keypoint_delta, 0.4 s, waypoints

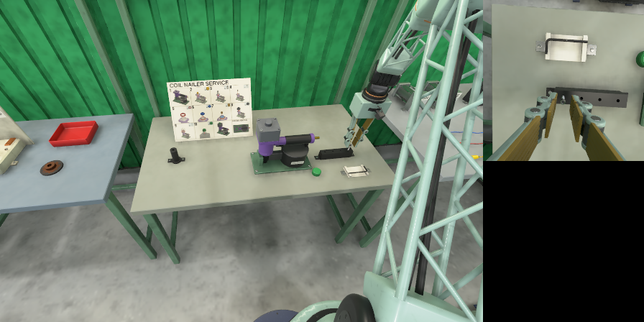R 528 722 795, 0 100 0, -100 0 -5, 27. Camera 815, 0 73 68, 100 0 0

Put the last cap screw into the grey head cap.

R500500500474500499527501501
